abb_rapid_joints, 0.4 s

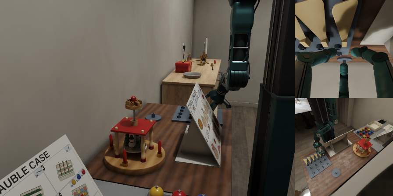R joints 92 -11 92 15 -46 -139, 184 -298 78, 63 -8 -77, 49 81 32, 34, tips 0 -25 152, 22 13 153, -21 12 152. Torso joints 822. Base. Camera 341 1203 612, 11 -95 -29, -99 -11 -1
MoveAbsJ [91.7,-10.7,91.7,14.8,-46.4,-139.1], vmax, fine, tool0;
g_MoveTo 33.5;
Set_thumb [0.0,-25.2,152.3];
Set_index [21.8,12.6,152.5];
Set_middle [-21.4,12.4,152.2];
Set_torso [821.6];
Set_base [0.0,0.0,0.0];

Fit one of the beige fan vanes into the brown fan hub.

MoveAbsJ [92.4,-11.0,90.5,15.5,-44.5,-139.8], vmax, fine, tool0;
g_MoveTo 33.7;
Set_thumb [0.0,-25.3,152.3];
Set_index [21.8,12.7,152.5];
Set_middle [-21.5,12.5,152.2];
